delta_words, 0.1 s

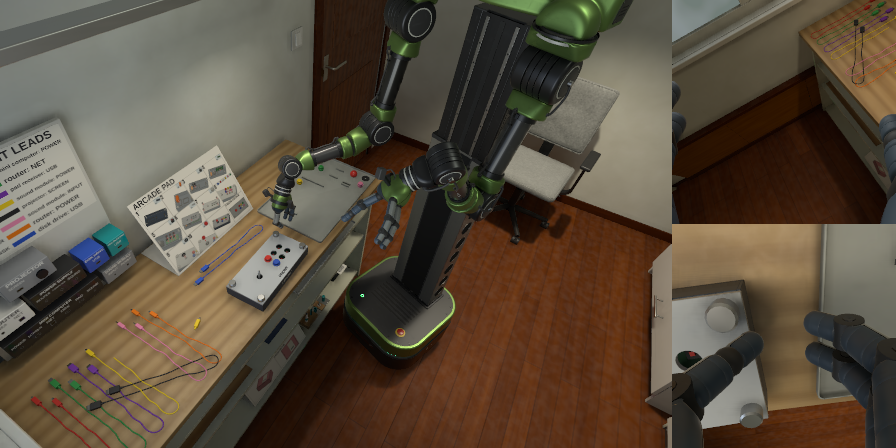R -126 1092 1062, 5 99 9, 47 -11 88, 27, tips 0 -23 146, 12 22 147, -12 22 147. L 109 662 633, -61 53 -59, -49 34 81, 126, tips 0 75 145, 12 -75 147, -12 -74 146. Base. Camera 1184, 5 72 70, 100 -7 0

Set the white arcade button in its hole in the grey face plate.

R right 22 down 4 away 78 tipnear 1 ccw 4 open 1t500500500i500500500m500500500 L right 0 tipaway 0t500499500i500500500m500500500 B500500500
